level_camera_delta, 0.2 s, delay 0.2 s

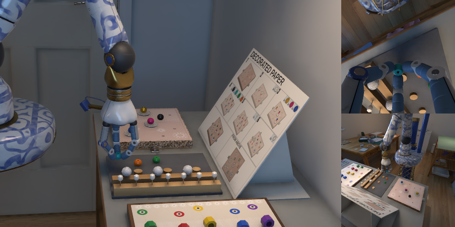R -101 632 1295, 0 100 0, 73 0 69, 15, tips 0 -16 146, 14 8 146, -13 7 147. Base. Camera 1474, 2 37 93, 100 -5 0

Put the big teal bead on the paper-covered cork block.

R498489594500500500486t500506498i493496496m508496496 B500500500
